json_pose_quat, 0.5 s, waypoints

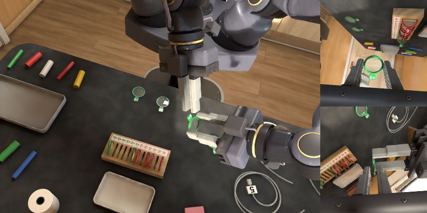R 497 81 188, 50 34 -80, 22 84 49, 12. L 518 109 153, -21 -84 -49, 98 -19 -10, 37. Camera 815 85 659, -52 -11 -84, -32 94 7
{"right": {"position": [0.497, 0.081, 0.188], "rotation": [0.228, 0.170, 0.932, 0.224], "gripper": 0.012}, "left": {"position": [0.518, 0.109, 0.153], "rotation": [0.287, 0.652, 0.567, -0.413], "gripper": 0.037}}

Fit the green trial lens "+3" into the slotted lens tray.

{"right": {"position": [0.498, 0.080, 0.186]}, "left": {"position": [0.518, 0.107, 0.153], "gripper": 0.029}}
